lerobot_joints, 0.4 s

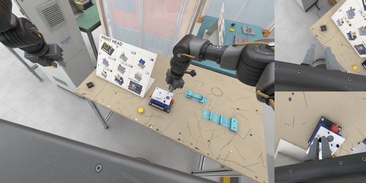R joints 87 2 -109 66 -71 5 36, 582 -68 993, 0 0 -100, -87 -49 0, 8. L joints 138 68 -133 133 -79 -8 -8, 437 464 1195, 36 15 -92, 39 -92 0, 27. Torso joints 895. Base. Head 14 55. Camera 120 18 1580, 55 14 -82, 25 -97 0
{"right_j1.pos": 87.1, "right_j2.pos": 2.4, "right_j3.pos": -109.3, "right_j4.pos": 65.7, "right_j5.pos": -71.2, "right_j6.pos": 5.4, "right_j7.pos": 35.7, "right_grip.pos": 8, "left_j1.pos": 138.4, "left_j2.pos": 68.2, "left_j3.pos": -132.5, "left_j4.pos": 132.7, "left_j5.pos": -78.6, "left_j6.pos": -8.4, "left_j7.pos": -7.6, "left_grip.pos": 24, "t1.pos": 894.7, "forward.pos": 0.0, "left.pos": 0.0, "turn_left.pos": 0.0, "pan.pos": 14.4, "tilt.pos": 55.1}

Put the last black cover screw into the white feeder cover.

{"right_j1.pos": 85.6, "right_j2.pos": -13.0, "right_j3.pos": -116.2, "right_j4.pos": 43.6, "right_j5.pos": -68.8, "right_j6.pos": 14.6, "right_j7.pos": 37.6, "right_grip.pos": 0, "left_j1.pos": 138.3, "left_j2.pos": 67.8, "left_j3.pos": -132.5, "left_j4.pos": 132.8, "left_j5.pos": -78.5, "left_j6.pos": -8.4, "left_j7.pos": -7.1, "left_grip.pos": 24, "t1.pos": 895.0, "forward.pos": 0.0, "left.pos": 0.0, "turn_left.pos": 0.0, "pan.pos": 14.4, "tilt.pos": 55.1}
